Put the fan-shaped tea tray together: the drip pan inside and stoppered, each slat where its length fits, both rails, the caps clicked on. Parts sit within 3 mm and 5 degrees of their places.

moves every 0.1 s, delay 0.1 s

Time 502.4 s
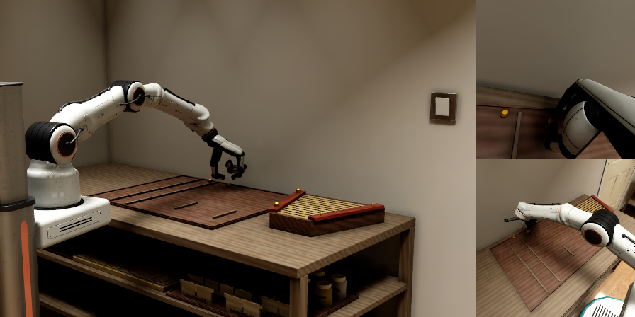C510 R492632903500600499595501532012t524543655i525590656m509562605r486557593l469556585e411540802

hold
hold
R500502499501500499500
R500505499
R499509499
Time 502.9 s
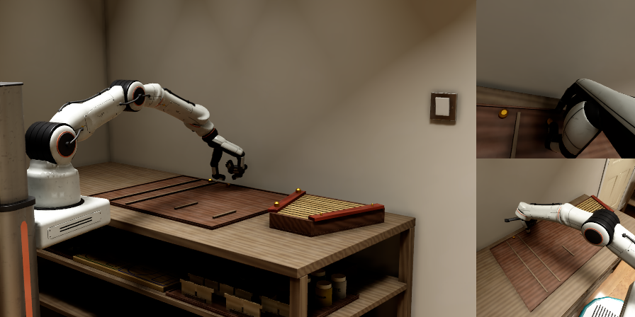C510 R493632903500600500595500532012t524543655i525590656m509562605r486557593l469556585e411540801

R499512499
R499510499
R500504499
R500500499
hold
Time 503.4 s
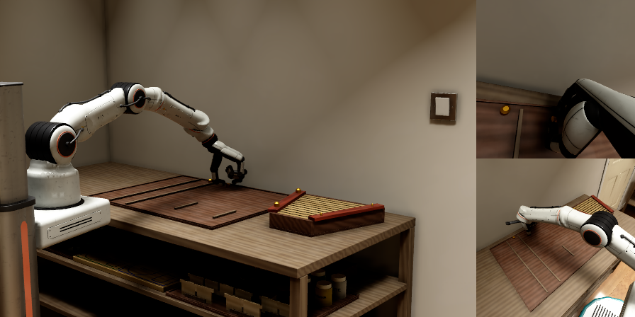C510 R493637903500600500595499532012t524543655i525590656m509562605r486557593l469556585e412542802

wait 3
R499499500t500505500i500495500
R498500500
Ri501495500
Rt500503500i501495500
Ri501495500
